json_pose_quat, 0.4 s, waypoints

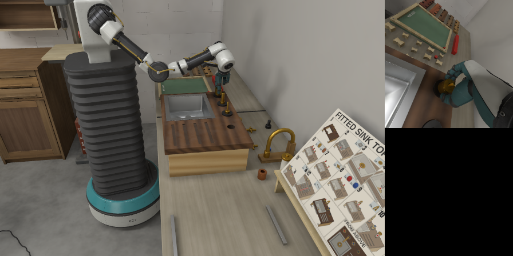R 546 -307 187, -1 0 -100, 34 94 0, 36, tips 15 21 124, 24 73 126, 6 72 125, -10 40 66, -21 39 59. Base. Camera 4 -1527 786, 26 80 -54, 95 -31 1
{"arm": {"position": [0.546, -0.307, 0.187], "rotation": [0.004, -0.171, -0.985, -0.002], "gripper": 0.036, "thumb": [0.015, 0.021, 0.124], "index": [0.024, 0.073, 0.126], "middle": [0.006, 0.072, 0.125], "ring": [-0.010, 0.040, 0.066], "little": [-0.021, 0.039, 0.059]}, "base": [0.000, 0.000, 0.000]}

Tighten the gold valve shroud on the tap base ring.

{"arm": {"position": [0.546, -0.307, 0.186], "rotation": [0.005, -0.189, -0.982, -0.002], "gripper": 0.021, "thumb": [0.015, 0.031, 0.124], "index": [0.024, 0.066, 0.126], "middle": [0.006, 0.067, 0.125]}}
